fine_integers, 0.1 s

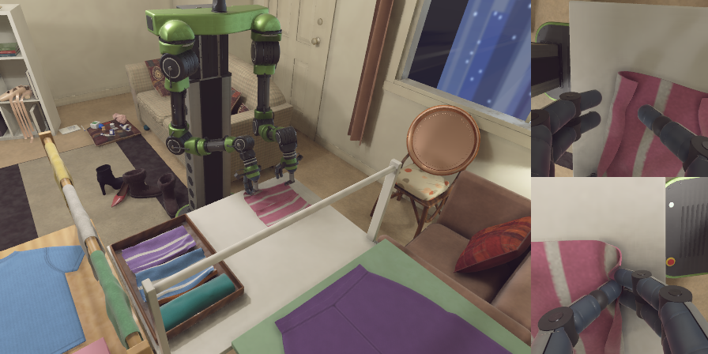R 403 -43 19, -2 0 -100, -100 4 2, 0, tips 0 -7 146, 12 4 148, -12 5 148. L 437 120 44, -26 0 -96, 96 1 -26, 35, tips 0 26 146, 12 -25 147, -12 -25 146. Base. Camera 1385 -756 1004, -63 51 -59, 60 80 5
40295,-4303,1895,21674,-22556,-232,0,0,-664,14640,1151,358,14804,-1152,524,14753,43675,11991,4450,-20678,-20884,2764,3450,0,2643,14564,1152,-2518,14669,-1151,-2516,14638,0,0,0

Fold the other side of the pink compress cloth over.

40279,-4310,1834,21679,-22563,-238,0,0,455,14156,1151,-628,14391,-1152,-309,14429,44056,12345,4502,-20419,-20634,3118,3568,0,2651,14558,1152,-2521,14663,-1151,-2519,14632,1,-8,0
